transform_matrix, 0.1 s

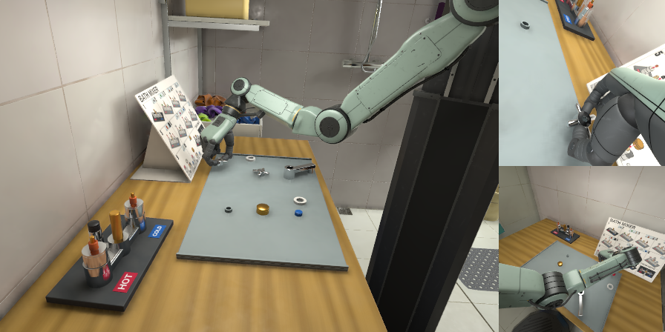R 270 -576 29, 0 -1 -100, 100 -1 0, 10, tips 23 35 129, 24 75 131, 8 54 76, -13 52 68. Base. Camera 896 143 456, -67 -62 -41, -69 72 5
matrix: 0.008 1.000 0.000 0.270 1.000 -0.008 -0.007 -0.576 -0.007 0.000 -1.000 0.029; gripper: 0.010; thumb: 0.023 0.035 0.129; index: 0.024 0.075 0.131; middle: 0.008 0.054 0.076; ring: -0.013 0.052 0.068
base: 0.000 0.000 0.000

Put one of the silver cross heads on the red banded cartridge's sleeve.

matrix: 0.017 1.000 0.000 0.294 1.000 -0.017 -0.006 -0.565 -0.006 0.000 -1.000 0.058; gripper: 0.000; thumb: 0.023 0.038 0.127; index: 0.025 0.068 0.128
